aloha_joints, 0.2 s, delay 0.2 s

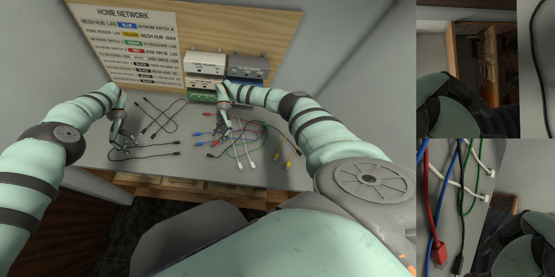R joints 64 49 -70 64 -108 138 -62, 422 -222 59, -25 69 -68, -94 -34 0, 16, tips 13 20 105, 13 59 106, 5 36 63. L joints 90 11 -132 20 -100 162 -119, 479 128 82, -50 -42 -75, 64 -77 0, 16, tips 12 -19 105, 13 -59 105, 6 -36 63. Torso joints 256. Base. Head -22 50. Camera 122 -31 570, 50 -24 -83, -38 -92 4
[1.577, 0.190, -2.307, 0.348, -1.741, 2.834, -2.085, 0.20, 0.012, -0.019, 0.105, 0.013, -0.059, 0.105, 0.006, -0.036, 0.063, 1.109, 0.861, -1.223, 1.120, -1.891, 2.417, -1.081, 0.20, 0.013, 0.020, 0.105, 0.013, 0.059, 0.106, 0.005, 0.036, 0.063, 0.256, 0.000, 0.000, 0.000, -0.391, 0.880]

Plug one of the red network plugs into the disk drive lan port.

[1.578, 0.190, -2.306, 0.349, -1.741, 2.834, -2.085, 0.20, 0.012, -0.019, 0.105, 0.013, -0.059, 0.105, 0.005, -0.036, 0.063, 1.122, 0.825, -1.269, 1.075, -1.910, 2.414, -1.140, 0.20, 0.013, 0.019, 0.105, 0.013, 0.059, 0.106, 0.006, 0.036, 0.062, 0.256, 0.000, 0.000, 0.000, -0.389, 0.880]
